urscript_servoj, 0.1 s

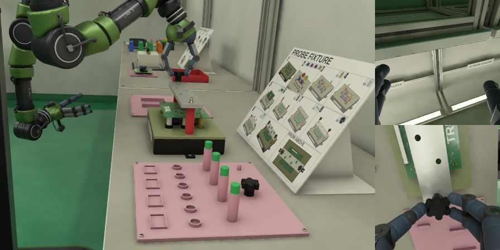R joints -36 8 114 -26 -90 -147, 473 5 163, 0 -2 -100, -100 9 0, 28, tips 0 -23 145, 12 22 147, -12 22 147. L joints -8 -20 22 -113 -108 93, 148 365 -28, 91 27 31, -32 94 13, 126, tips 0 75 145, 12 -74 147, -12 -74 147. Torso joints 709. Base. Camera 312 -1118 325, 17 95 -28, 99 -16 6
servoj([-0.6325, 0.1356, 1.9966, -0.4517, -1.5736, -2.5586]) # right
rq_move(198) # right
set_thumb([0.000, -0.023, 0.145]) # right
set_index([0.012, 0.022, 0.147]) # right
set_middle([-0.012, 0.022, 0.147]) # right
servoj([-0.1477, -0.3444, 0.3862, -1.9793, -1.8817, 1.6294]) # left
rq_move(0) # left
set_thumb([0.000, 0.075, 0.145]) # left
set_index([0.012, -0.074, 0.147]) # left
set_middle([-0.012, -0.074, 0.147]) # left
set_torso([0.709])
set_base([0.000, 0.000, 0.0000])

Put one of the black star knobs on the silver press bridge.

servoj([-0.6321, 0.1271, 1.9865, -0.4518, -1.5563, -2.5501]) # right
rq_move(227) # right
set_thumb([0.000, -0.016, 0.144]) # right
set_index([0.012, 0.016, 0.145]) # right
set_middle([-0.012, 0.016, 0.146]) # right
servoj([-0.1479, -0.3440, 0.3853, -1.9791, -1.8821, 1.6298]) # left
set_base([0.000, 0.000, 0.0001])
